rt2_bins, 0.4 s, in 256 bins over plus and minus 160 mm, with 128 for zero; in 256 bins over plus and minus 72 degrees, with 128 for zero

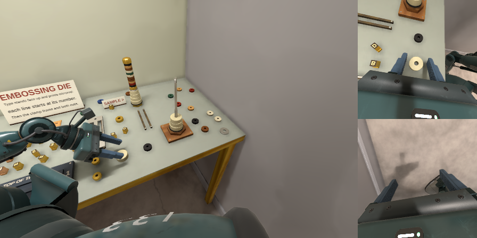R -32 -372 320, -19 -5 -98, -81 58 13, 110. L 310 331 871, 48 -52 -71, -73 -68 0, 52. Base. Head 21 42. Camera 107 30 1274, 69 27 -67, 36 -93 0

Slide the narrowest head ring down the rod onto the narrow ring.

0 128 128 128 128 128 128 0 127 128 125 128 128 128 134 128 128 128 128 128
